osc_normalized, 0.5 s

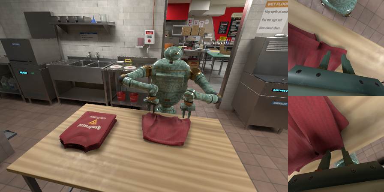R 445 -132 847, 0 1 -100, -37 -93 0, 34. L 472 162 843, 0 1 -100, -20 98 1, 34. Base. Camera 1431 -27 1467, -89 -16 -43, -19 98 2

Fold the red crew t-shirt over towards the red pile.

[0.013, -0.007, -0.169, 0.000, 0.000, 0.000, 0.38, -0.006, 0.021, -0.147, 0.000, 0.000, 0.000, 0.38, 0.000, 0.000, 0.000]
